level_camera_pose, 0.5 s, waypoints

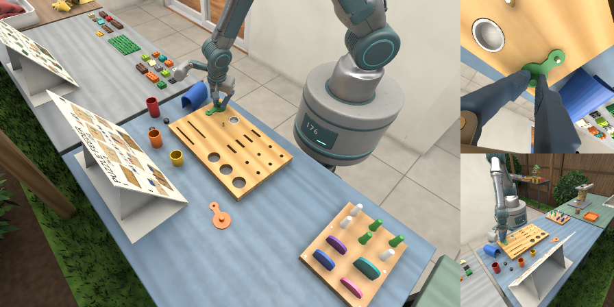R -42 677 801, -2 98 21, -94 -9 33, 14. Base. Camera 729, 1 78 63, 100 -1 0
R489669450498598521406491533014 B500500500

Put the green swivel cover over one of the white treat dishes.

R489668450498598521406491533029
